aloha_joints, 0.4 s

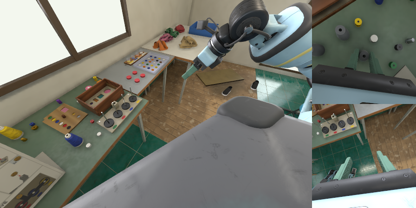R joints 103 86 -59 131 -87 81 21, 411 -352 1121, 46 19 -87, 41 -91 2, 67. L joints 142 121 -132 89 -131 56 56, 219 796 833, 18 47 -86, 94 -34 2, 28. Torso joints 455. Base. Head -30 50. Camera 150 -39 1366, 56 -32 -77, -50 -87 0
[2.476, 2.119, -2.299, 1.546, -2.281, 0.972, 0.975, 0.25, 1.793, 1.505, -1.031, 2.280, -1.513, 1.406, 0.371, 0.61, 0.455, 0.000, 0.000, 0.000, -0.525, 0.873]

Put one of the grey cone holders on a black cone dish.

[2.384, 2.136, -2.053, 1.647, -2.211, 1.140, 0.908, 0.00, 1.796, 1.504, -1.029, 2.280, -1.511, 1.409, 0.372, 0.61, 0.455, 0.000, 0.000, 0.000, -0.524, 0.873]
